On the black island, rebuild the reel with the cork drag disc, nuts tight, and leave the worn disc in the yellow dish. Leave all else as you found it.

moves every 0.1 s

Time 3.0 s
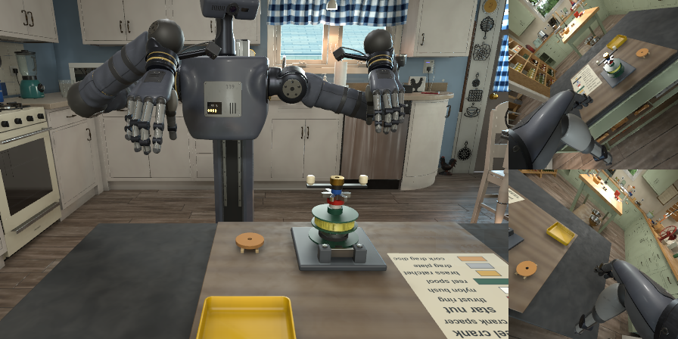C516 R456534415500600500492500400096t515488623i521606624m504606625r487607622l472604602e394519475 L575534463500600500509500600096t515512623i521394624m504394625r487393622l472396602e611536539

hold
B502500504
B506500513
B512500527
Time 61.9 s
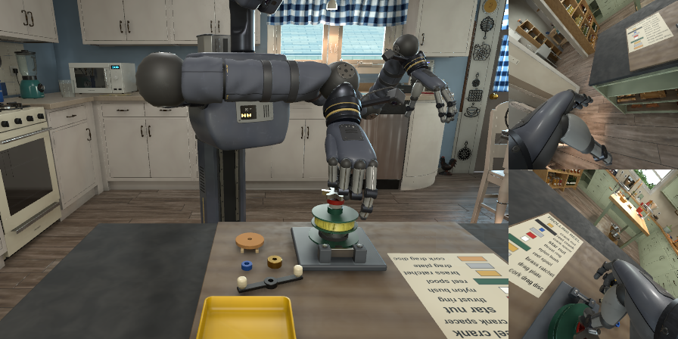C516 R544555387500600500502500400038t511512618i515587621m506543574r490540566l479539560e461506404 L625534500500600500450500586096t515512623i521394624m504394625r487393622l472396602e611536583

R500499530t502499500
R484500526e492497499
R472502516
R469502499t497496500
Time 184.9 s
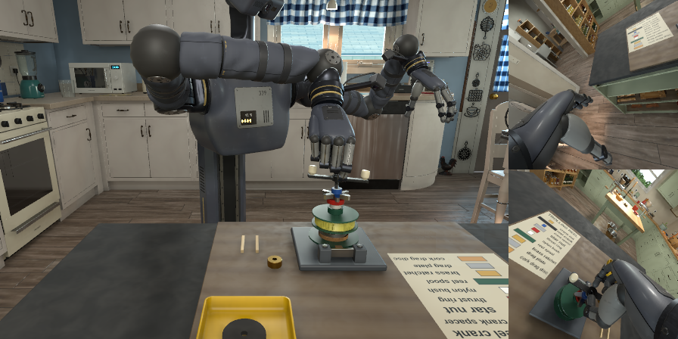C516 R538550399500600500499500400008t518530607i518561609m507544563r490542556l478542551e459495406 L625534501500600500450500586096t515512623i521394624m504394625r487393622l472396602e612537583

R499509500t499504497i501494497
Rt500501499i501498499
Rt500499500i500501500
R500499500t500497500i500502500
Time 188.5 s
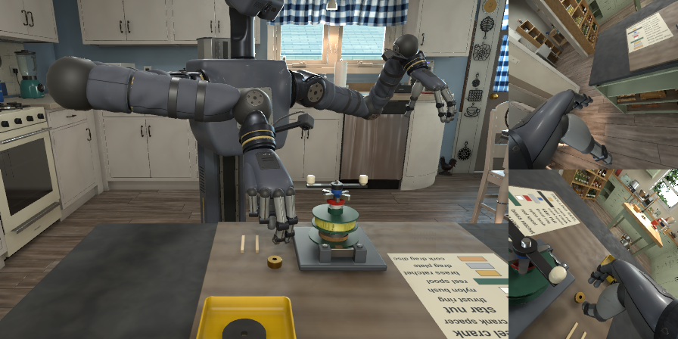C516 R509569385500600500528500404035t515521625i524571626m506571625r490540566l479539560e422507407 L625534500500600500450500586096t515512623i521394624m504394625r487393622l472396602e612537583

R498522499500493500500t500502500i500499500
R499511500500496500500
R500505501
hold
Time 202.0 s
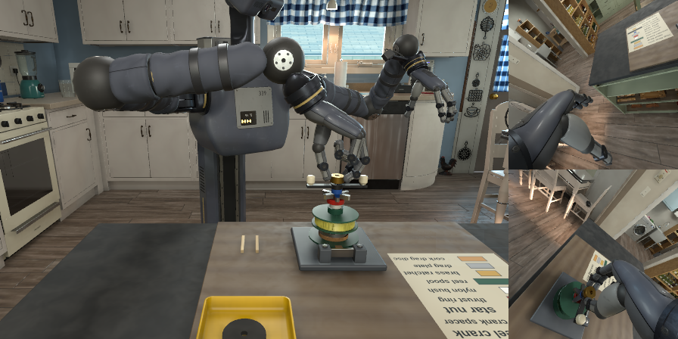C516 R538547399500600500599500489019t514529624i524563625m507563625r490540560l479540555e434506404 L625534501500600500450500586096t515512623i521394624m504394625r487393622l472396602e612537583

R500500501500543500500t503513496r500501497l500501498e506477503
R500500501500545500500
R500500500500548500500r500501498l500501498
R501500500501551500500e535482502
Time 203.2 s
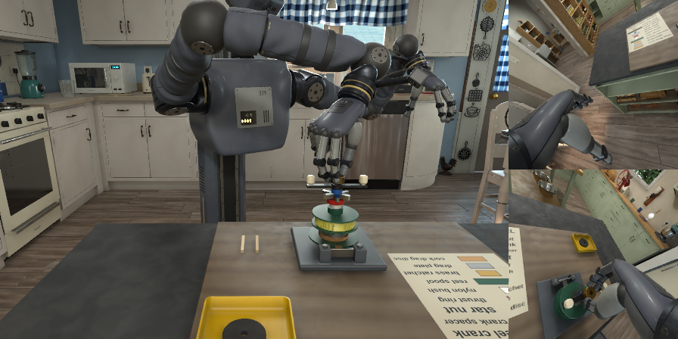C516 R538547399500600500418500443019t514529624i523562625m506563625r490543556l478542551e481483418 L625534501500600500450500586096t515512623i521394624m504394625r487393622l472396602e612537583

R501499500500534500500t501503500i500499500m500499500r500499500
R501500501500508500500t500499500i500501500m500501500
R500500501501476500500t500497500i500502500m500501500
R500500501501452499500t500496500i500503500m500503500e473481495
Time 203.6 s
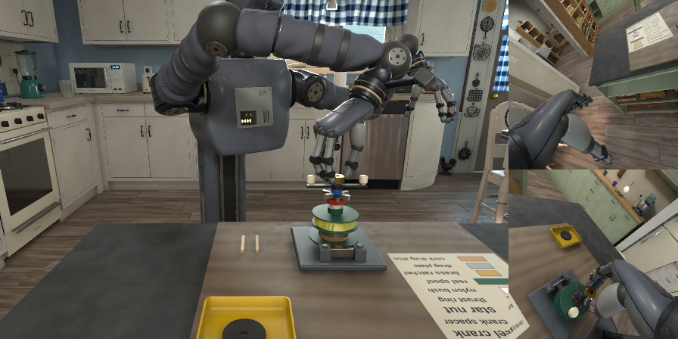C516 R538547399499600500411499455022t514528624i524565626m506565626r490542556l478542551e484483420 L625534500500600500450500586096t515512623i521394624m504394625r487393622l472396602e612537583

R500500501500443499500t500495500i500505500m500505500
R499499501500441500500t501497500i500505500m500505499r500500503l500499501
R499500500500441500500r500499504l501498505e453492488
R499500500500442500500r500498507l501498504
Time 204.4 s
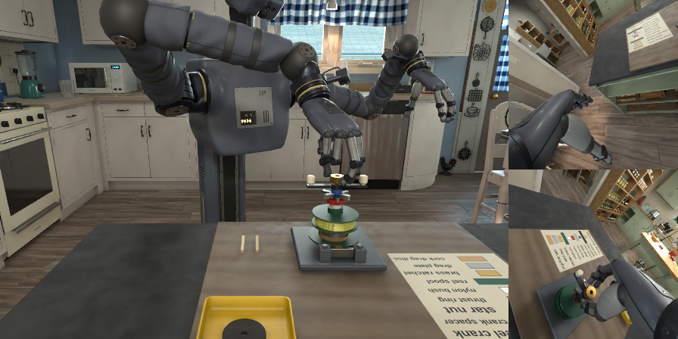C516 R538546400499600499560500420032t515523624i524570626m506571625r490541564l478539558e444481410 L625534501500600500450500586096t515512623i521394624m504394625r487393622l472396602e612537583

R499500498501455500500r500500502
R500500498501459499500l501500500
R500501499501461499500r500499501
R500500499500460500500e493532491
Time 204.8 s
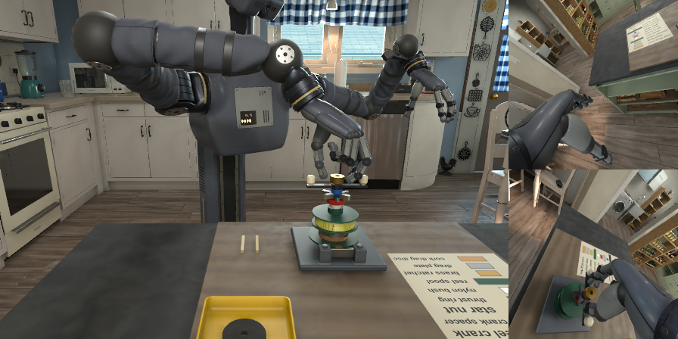C516 R538547400500600500596500472032t515523624i524570626m506571625r490541566l479539559e434491407 L625534501500600500450500586096t515512623i521394624m504394625r487393622l472396602e612537583

R500500499500459500500e503546488
R500501499500458500500t500501500i500496499m500498500e514553488
R499501498500453500500t500504500i500494499m500496500e525547492
R499501499500448500500i500495500
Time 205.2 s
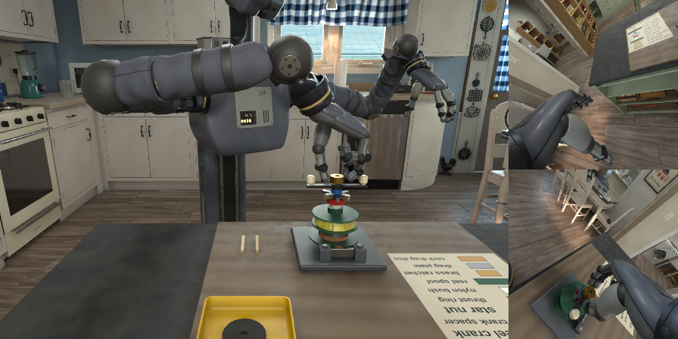C516 R537547399500600500593500536028t515525624i524567625m506569625r490540566l479539559e440511403 L625534500500600500450500586096t515512623i521394624m504394625r487393622l472396602e612537583

R501500500500461500500t500504500i500496500m501496500
R501499501500483500500t500503500i500501500m501496500
Rt500503500m500496500
Rt500498500m500496500
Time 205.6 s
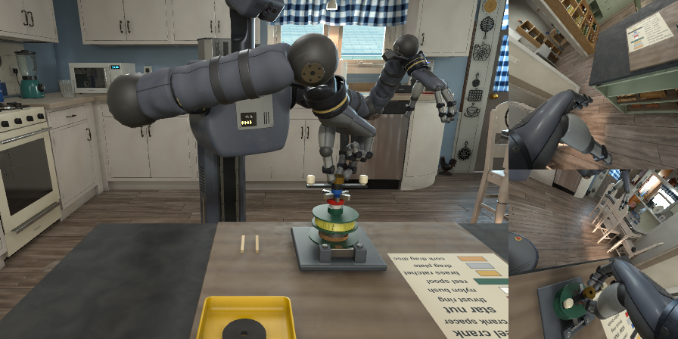C516 R538546399500600501575500566023t514528624i524566625m507564625r490540566l479539559e448514403 L625534501500600500450500586096t515512623i521394624m504394625r487393622l472396602e612537583

Rt501501500i500499500m500499500
R500500500499517500500t501505499i500496500m500497499r500500499l500500499
R500500500499540500500t501509498i499495499m500497498r500500497l500500497e468490501
R498500500500549500500i499496499m500497498l501500497e466482503
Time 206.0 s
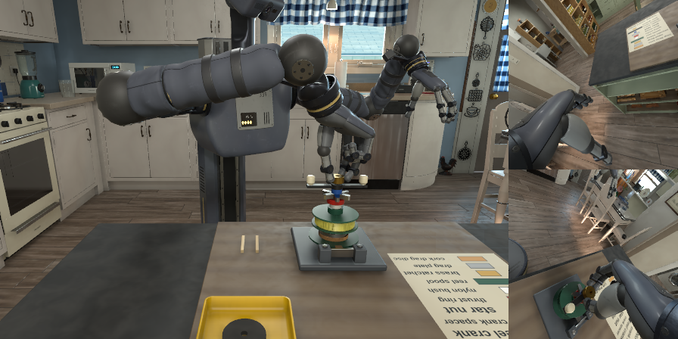C516 R538547399499600500591501542020t514529624i524565625m507564625r490540565l479539558e442512403 L625534500500600500450500586096t515512623i521394624m504394625r487393622l472396602e612537583

R499499501500547499500t502509498i499496499m499496498r500500497
R500499501500544499500t503509498i499494499m499493498r500500497l501501498e483477505
R500499501500543499500t503511497i499493498l500500498
R500499501500543500500m500494498r500500497l500500498
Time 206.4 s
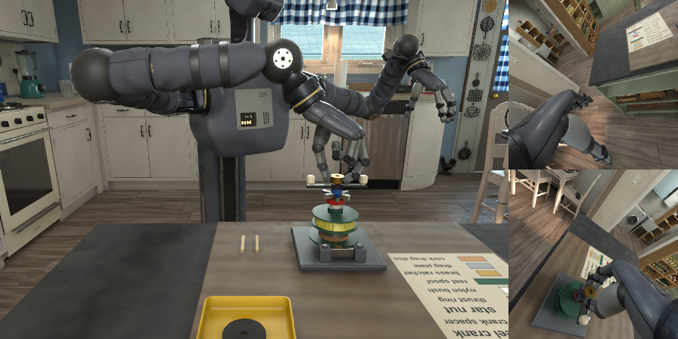C516 R538547399500600500597500476019t514530624i523565625m506563625r490540561l479540555e434503405 L625534500500600500450500586096t515512623i521394624m504394625r487393622l472396602e612537583

R501500501500544500500t503513497i499492498m500493498l500500498e513475504
R501500502499547500500m500493497r500501497l500501498
R501499502499550500500
R502499501500554500500e544481505
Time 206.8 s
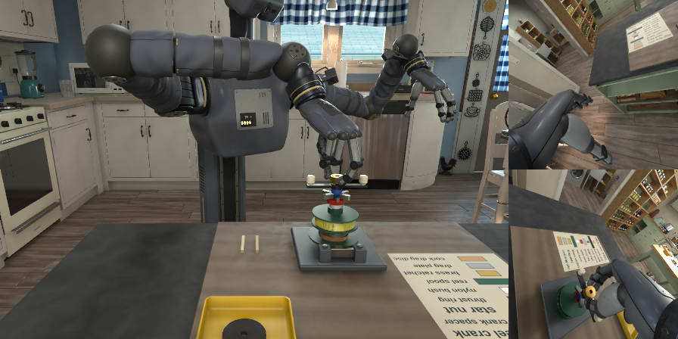C516 R537547399500600500558500419019t514530624i523564625m506563625r490541558l479540553e442494406 L625534500500600500450500586096t515512623i521394624m504394625r487393622l472396602e612537583

R502500500500557501500r500501498l500501499
R502500500499559501500
R502500501500559501500e556488515
R502500500500559501500m500494498r499502499l500501499e554478523
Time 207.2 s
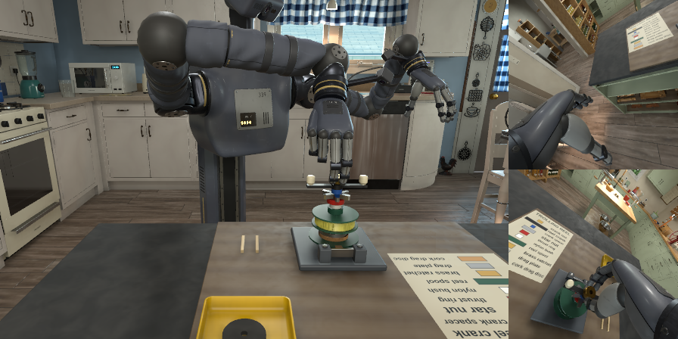C516 R538547399501600501475501403019t513530624i523564625m506563625r490542556l478541552e465488410 L625534501500600500450500586096t515512623i521394624m504394625r487393622l472396602e612537583

R501500500500559501500e550480526
R501500500500559501500e545491524
R501500499500556501500t504511497i499495498m500495498e539500520
R501499499500538501500t501504499i500498499m500498499
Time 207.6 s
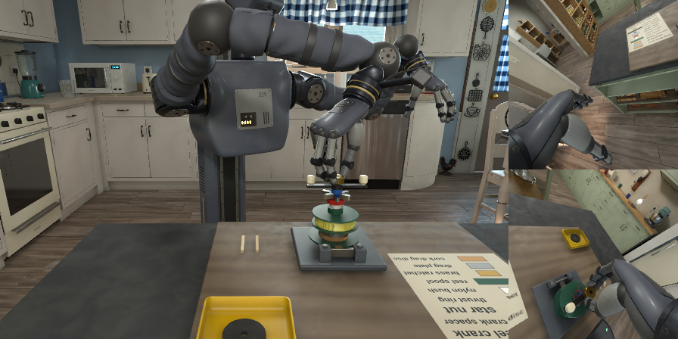C516 R538547399500600500410500456019t513530624i523564625m506563625r489543556l478542551e483483420 L625534501500600500450500586096t515512623i521394624m504394625r487393622l472396602e612537583

Rt500499500i500501500m500501500r500499500
R500500499500483500500t500498500i500501500m500501500
R501500500500456500500t501497500i500503500m500503500e477483496
R500499501500444500500t501496500i500504500m500504500
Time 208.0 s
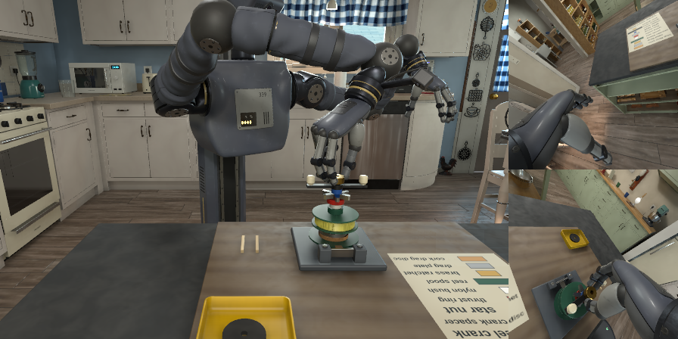C516 R538547399500600500420500440023t513528624i524566625m506566625r490542556l478542551e481481420 L625534501500600500450500586096t515512623i521394624m504394625r487393622l472396602e612537583

R499499501500441500500t501496500i500505500m500505500r500500503l501498502e459484491
R499500500501441500500t501497500i500503500r500499504l500499503
R499500500500442500500t501498500r500498507l501498506e450497487
R499500501500442500500t501499500l500499503
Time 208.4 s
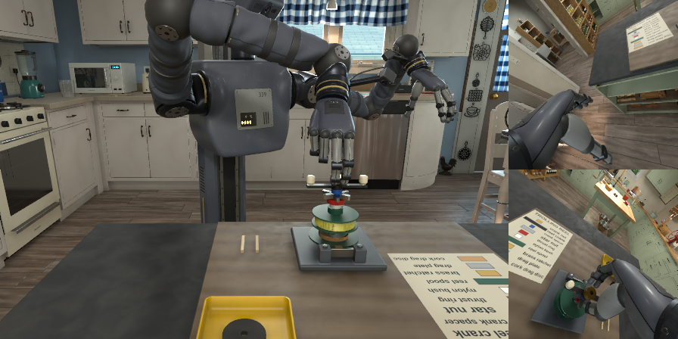C516 R538547399500600500496500400032t514524624i524570625m506571625r490541560l478540554e461477415 L625534501500600500450500586096t515512623i521394624m504394625r487393622l472396602e612537583

R499500501500442500500r500500504l501498503e446512487
R499500500500446500500r500500502l501499503
R499500499500450500500r500500502
R499500499501454500500r500500502e468521493
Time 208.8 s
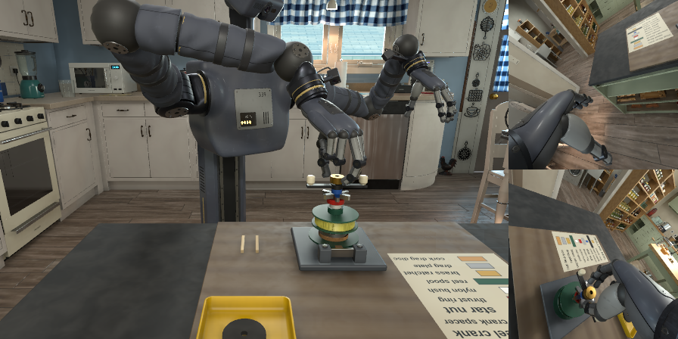C516 R538547400499600499571500430032t514523624i524570625m506571625r490540565l479538558e441484410 L625534501500600500450500586096t515512623i521394624m504394625r487393622l472396602e612537583

R500500499501458500500
R500500499501461500500
R500501499501461499500e493536489
R500501499500459499500e501548487
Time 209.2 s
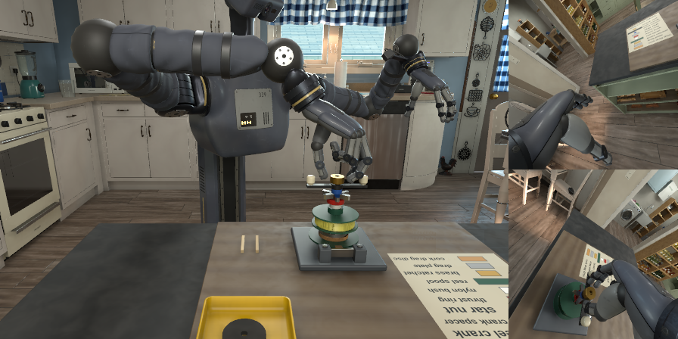C516 R538546400500600500599500484032t514523624i524570625m506571625r490540566l479539559e434495406 L625534501500600500450500586096t515512623i521394624m504394625r487393622l472396602e612537583

R499501498500458500500m500499500e512554488
R499501499500454501500t501504500i500495500m500495500e526550491
R500501499500449500500
R501500500500457499500t500504500i500495500m500495500
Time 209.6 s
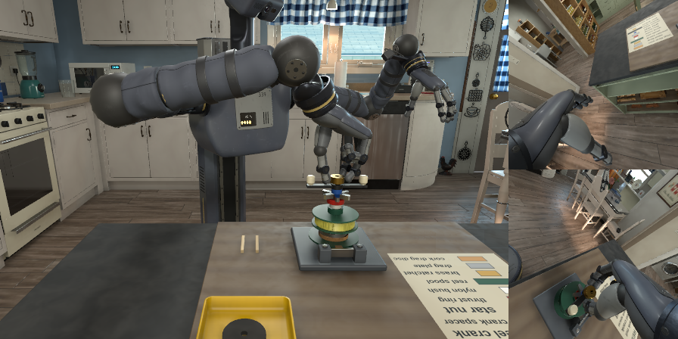C516 R537547399500600500586500551026t515526624i524567625m506567625r490540566l479539559e444515402 L625534500500600500450500586096t515512623i521394624m504394625r487393622l472396602e612537583

R501499501500478499500t500504500i500495500m500495500
Ri500495500m500495500
Rt500499500i500497500m500495500
Rt500503499m500498499
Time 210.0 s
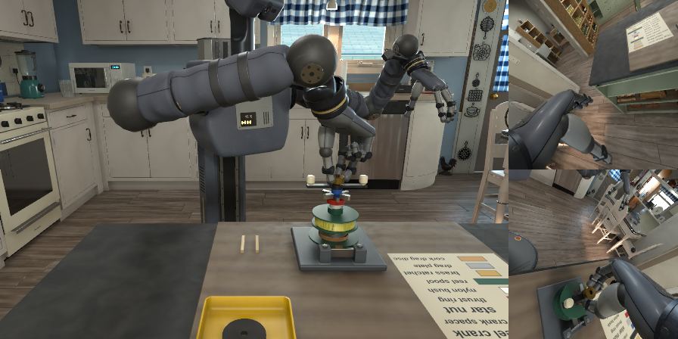C516 R538547399501600500575499567021t515528624i524563626m506563626r490540566l479539559e449516403 L625534501500600500450500586096t515512623i521394624m504394625r487393622l472396602e612537583

R500500499499513501500t501509498i499496499m500496498r500500498l500501499
R499500499499536501500t502515497i499494498m500494497r500500497l501500497
R498499500500548500500t501512497m500495498e465485502
R499499501500547499500i499493498r500500497l501500497
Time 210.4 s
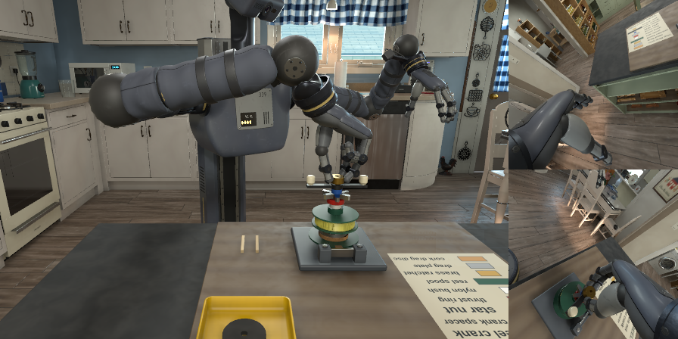C516 R538547399499600500596501528018t515530624i524564626m506563626r490540563l479539557e439513403 L625534501500600500450500586096t515512623i521394624m504394625r487393622l472396602e612537583

R500500501500545499500t502511497m500493497r500500497
R500500501500544500500l500500498e490478504
R500499501500543500500r500500497l500500498
R500499501500544500500l500501498e510476503
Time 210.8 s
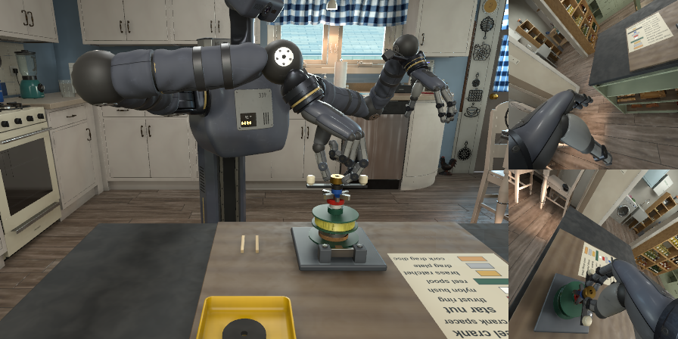C516 R538547399500600500593500463018t514530624i524563626m506563625r490540560l479539554e435504404 L625534501500600500450500586096t515512623i521394624m504394625r487393622l472396602e612537583

R500500501500547500500
R501500501500549500500i498493497r500501498l500501498
R501499501500553501500e542482503
R501500501500557501500t503512496r500501498l500501499
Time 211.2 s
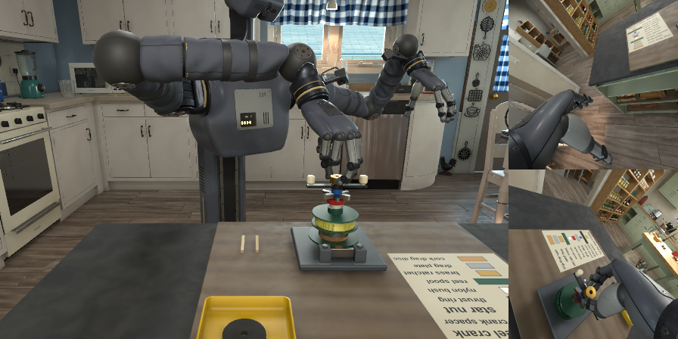C516 R538547399500600501544501410018t514530624i524563625m506563625r490541558l479540552e447496405 L625534500500600500450500586096t515512623i521394624m504394625r487393622l472396602e612537583

R501500501499558501500e555487509
R501500501500559501500e555480516
R501500501500559501500t504513497r500501499l500501499e554468526
R501499500500559501500e551475527
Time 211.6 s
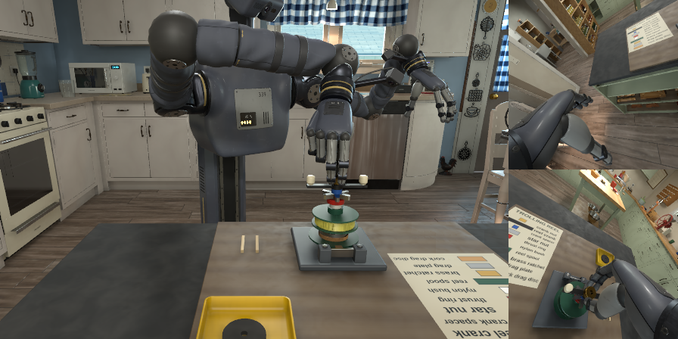C516 R538547399501600500459500409018t514529624i523563625m506562625r490542557l478541551e469487412 L625534500500600500450500586096t515512623i521394624m504394625r487393622l472396602e612537583

R501499500500559501500e547486526
R501499500500558501500t503512497i499494499m500495498r499501500e541496522
R501499500500543500500t501505499i500497499m500497499r500501500
R501499500501520500500t500499500i500500499m500501500r500499500
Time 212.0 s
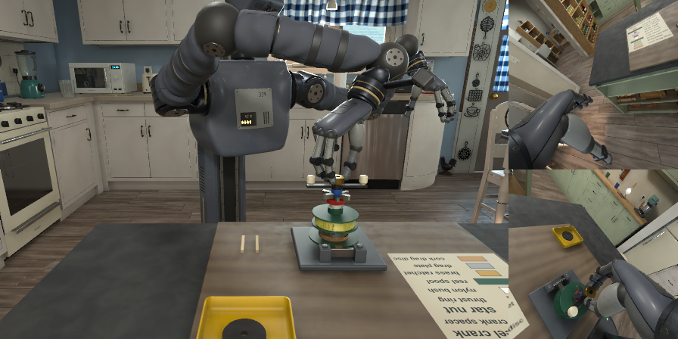C516 R538547399500600499406500465019t514530624i524563625m506563625r490543556l478542550e485484420 L625534501500600500450500586096t515512623i521394624m504394625r487393622l472396602e612537583

R501499500501489500500t501498500i500501500m500501500r500499500e497495501
R501499500501460500500t501497500i500503500m500502500
R500499501500445500500t501496500i500504500m500503499e468481494
R500500501500442500500t500496500i500504500m500505499r500500502l500499503
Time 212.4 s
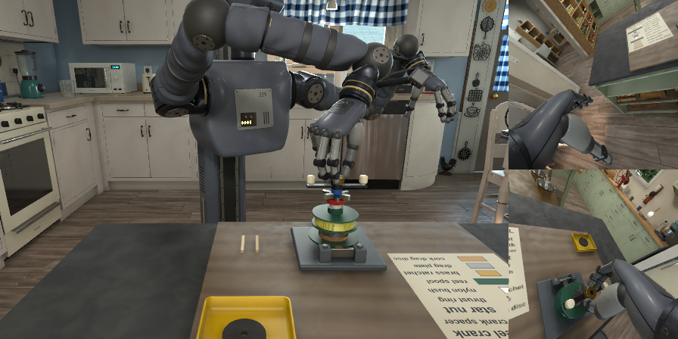C516 R538547399500600500432500427025t514526624i524566625m506566625r490542556l478542550e478480419 L625534501500600500450500586096t515512623i521394624m504394625r487393622l472396602e612537583

R499500501500442500500i500504500r500499506e456489489
R499500501500442500500r500499505l501498506
R498500501500441500500l501499503e447504486
R499500500500441500500r500500502
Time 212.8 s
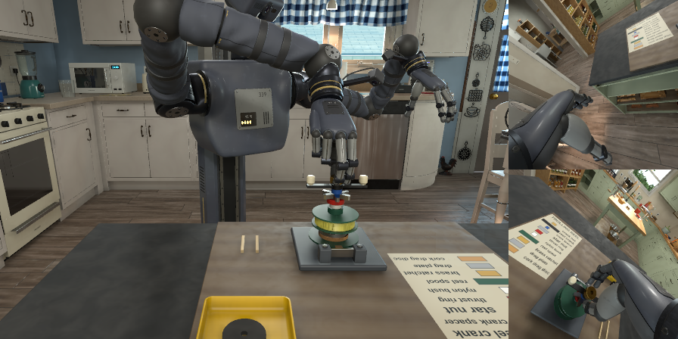C516 R538547399500600500514500401032t514524624i524570625m506570625r490541561l479540556e457478413 L625534501500600500450500586096t515512623i521394624m504394625r487393622l472396602e612537583

R499500500500445500500r500500502l500500502e450516489
R499500500500450500500t501500500r500500502
R499500500501454500500r500500502
R499501498501458500500r500500502l500500502
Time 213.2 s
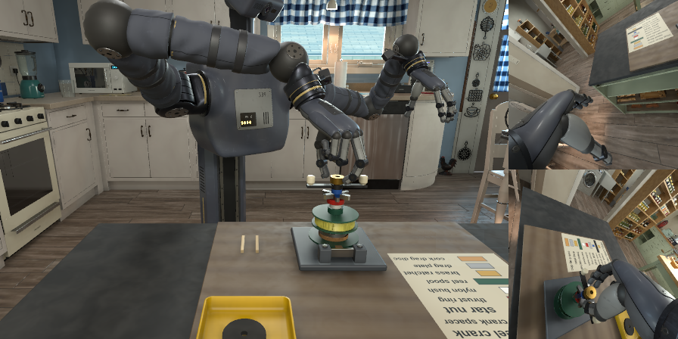C516 R538547400500600499580500440032t515523624i524570625m506570625r490541564l478540558e438486409 L625534501500600500450500586096t515512623i521394624m504394625r487393622l472396602e612537583

R499501498501460500500r500500502
R500500499501461500500
R501500499500460500500e501539489
R500501499500458500500e508550488
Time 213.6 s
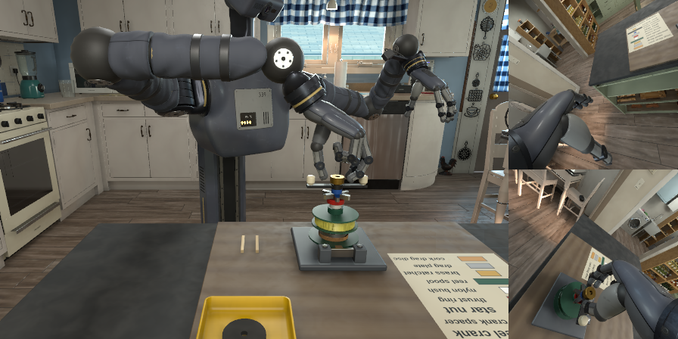C516 R538546400499600500600501496032t515523624i524570625m506570625r490541566l478540559e435499405 L625534501500600500450500586096t515512623i521394624m504394625r487393622l472396602e612537583

R499502498500455500500t500504500i500496500m500496500e520553490
R499501498500449500500
R500500500500454500500t500504500m500496500
R501499501500474499500t500503500i500496500m500496500
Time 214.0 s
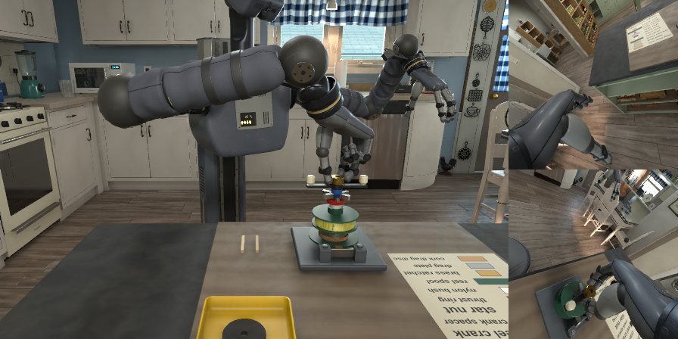C516 R538547399500600500579500561025t515527624i524567625m506567625r490541566l478540559e446514402 L625534500500600500450500586096t515512623i521394624m504394625r487393622l472396602e612537583

Rt500503500i500501500m500496500
R499499500t500498500m500496500
Rt500501500i499500500m500501500
R500500500500509501500t500506499i499496500m500497499r500500499
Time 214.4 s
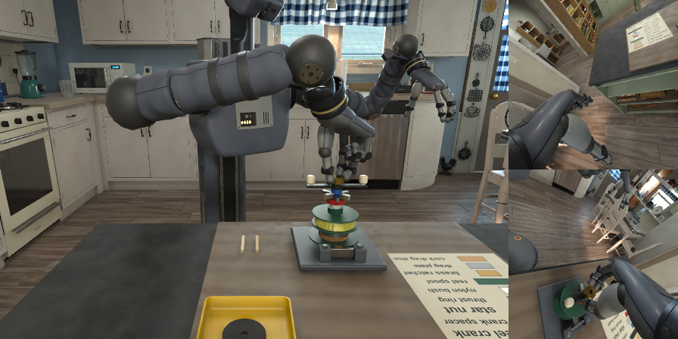C516 R538547399500600500575500566024t515527624i524567625m506565625r490541566l478540559e448515403 L625534500500600500450500586096t515512623i521394624m504394625r487393622l472396602e612537583

R500500500500530501500t501512497i499493499m500495498r500500497l501500498
R500500500499547500500t501513497i500493499m500494498e466486502
R499499501499548499500t502510497i500495498m500496498r500500497l501501497
R500499501500545499500r500500497
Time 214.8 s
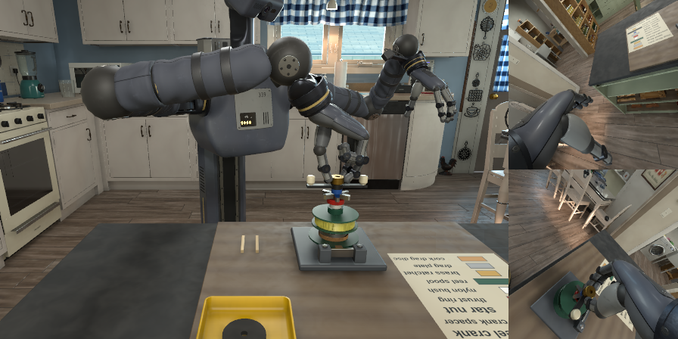C516 R537547399499600499599501515019t514530624i524564625m506564625r490541563l479540557e437510403 L625534501500600500450500586096t515512623i521394624m504394625r487393622l472396602e612537583

R501500501501544499500t503510497i499494498m500494498l500500498e489479504
R500499501500543500500t503512497r500500497l500500498
R500499501500543500500l500500498e508476503
R501499501500546500500i498494499m499494498r500501497l500501498
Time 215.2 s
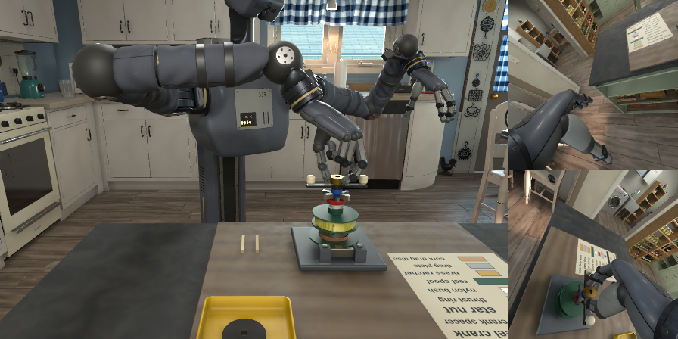C516 R537547399500600500588500452019t514530624i524564625m507564625r490541559l479540554e435501405 L625534500500600500450500586096t515512623i521394624m504394625r487393622l472396602e612537583

R501499501500550500500e530478503
R502499501500553500500t504512497r500501498l500501498
R502499500500556500500
R501500500500558500500e554488508
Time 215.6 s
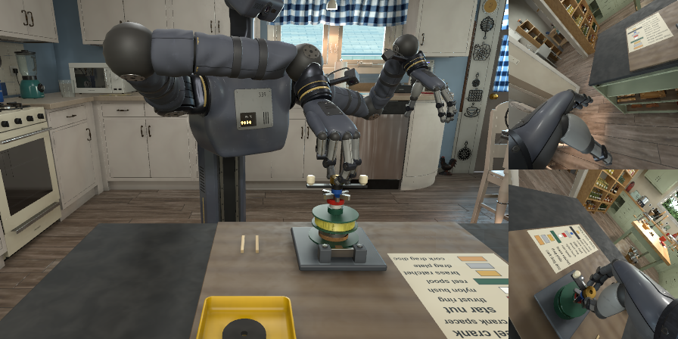C516 R538547399501600500528500404019t514530624i523564625m506563625r490542557l478542552e451493406 L625534501500600500450500586096t515512623i521394624m504394625r487393622l472396602e612537583

R501500500500559501500r499501499l500500499e556487513
R502500500500559502500e555478521
R501500500501559501500e552476526
R501500500500560501500e547482527
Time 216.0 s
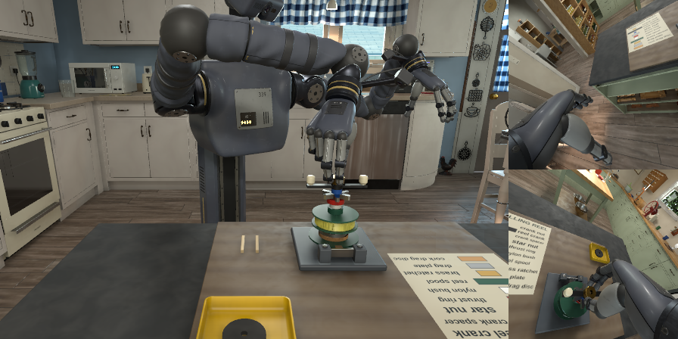C516 R538547399501600500444500417019t514530624i523564625m506563625r490542556l478542551e473485414 L625534501500600500450500586096t515512623i521394624m504394625r487393622l472396602e612537583

R501500499501560501500e544492525
R501499499501547500500t502507498i500497499m500498499e531500517
R501499500500525500500t501500500i501500500m500499500
R500500500501496500500t500498500i500501500m500501500
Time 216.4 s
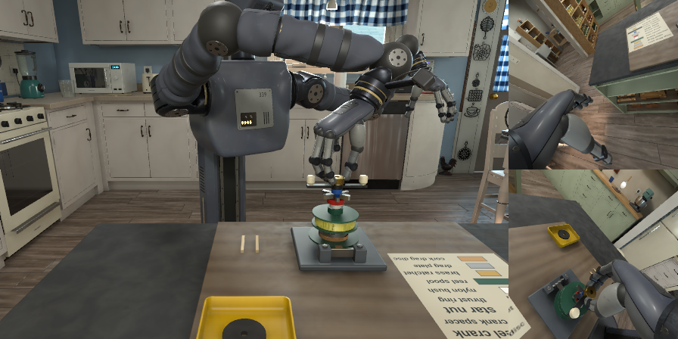C516 R538547399500600499405500469020t514530624i524564625m506564625r490542556l478542551e486484421 L625534501500600500450500586096t515512623i521394624m504394625r487393622l472396602e612537583

R500500500501466500500t500497500i499503500m500502500e483486498
R500500501501447500500t500496500i499504500m500504500
R500499502500441501500t500496500i500505500m500504500r500499502l500499501
R499499501500441500500t501497500r500499504l501497503e456488489
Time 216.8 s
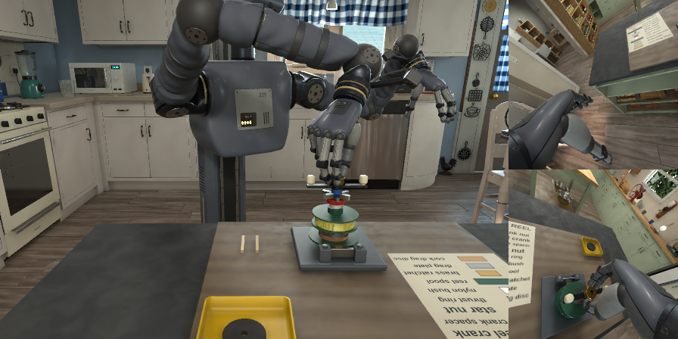C516 R538547399500600500446500416028t514525624i523568625m506568625r490542557l478541551e474478419 L625534501500600500450500586096t515512623i521394624m504394625r487393622l472396602e612537583

R499500500501442500500m501502500l501498505
R499500501500442500500r500499506l501499503e448501486
R499500501500441500500l500500502
R499500501500444500500m500501500r500499505l500500502e448515488
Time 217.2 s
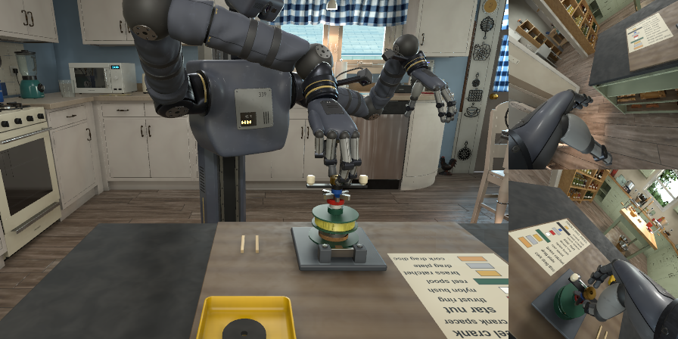C516 R538547400500600500532500405031t515524624i523570625m506570625r490540563l478539556e452478413 L625534501500600500450500586096t515512623i521394624m504394625r487393622l472396602e612537583

R499501500500449500500r500500502
R499501499501453500500r500500502l501500502
R499501498501457500500l501500502e473521493
R499501498501460499500
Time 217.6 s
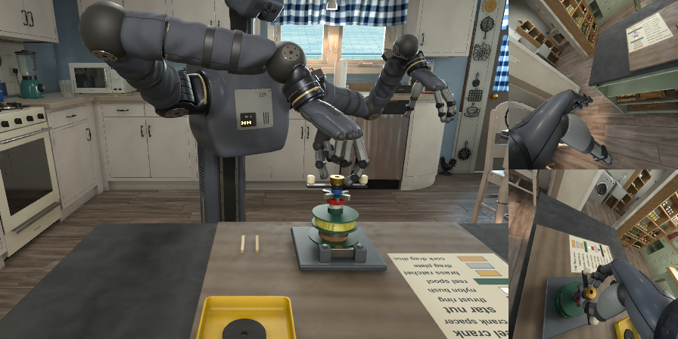C516 R538547400499600499587500450032t515524624i523570625m506571625r490540566l479539558e437486409 L625534500500600500450500586096t515512623i521394624m504394625r487393622l472396602e612537583

R500500499501461499500l500500502e490531490
R501500499500460500500l500500501e498544487
R500501499500458500500e507552487
R499501499500456500500t500504500i500495500m500495500e520553489
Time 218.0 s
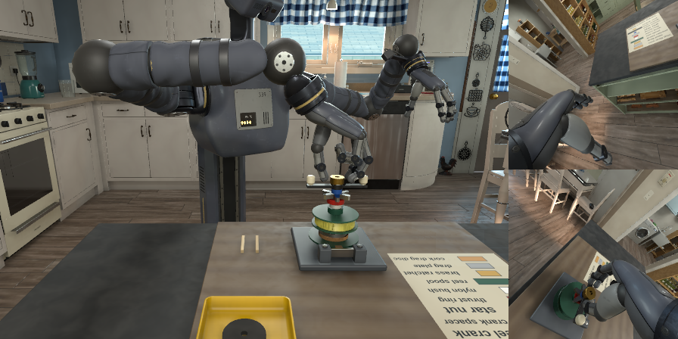C516 R538547399500600500600500509032t515524624i523570625m506571625r490540566l478539560e435504404 L625534501500600500450500586096t515512623i521394624m504394625r487393622l472396602e612537583

R499501499500451500500e531543493
R500501499500451500500i500495500m500495500
R501499500500469500500t500503500i500495500m500495500
Rt500503501i500499500m500500499
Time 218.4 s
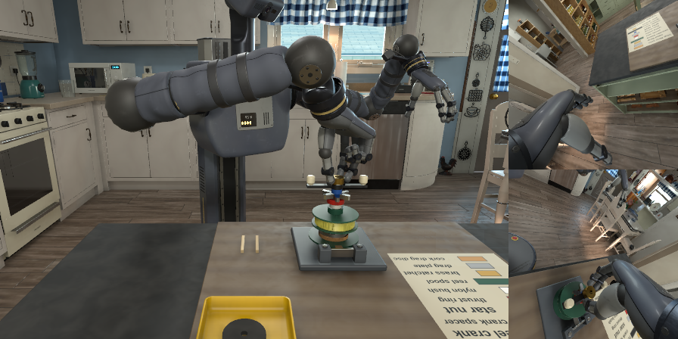C516 R538547399500600501576500565022t515527624i523565626m506565625r490540566l478539560e448516402 L625534500500600500450500586096t515512623i521394624m504394625r487393622l472396602e612537583

Rm500502500
Rt500503499i500497499m500498499
Rt501508497i500493498m500494498r500500497l501501498
Rt502512495i499490497m500491497
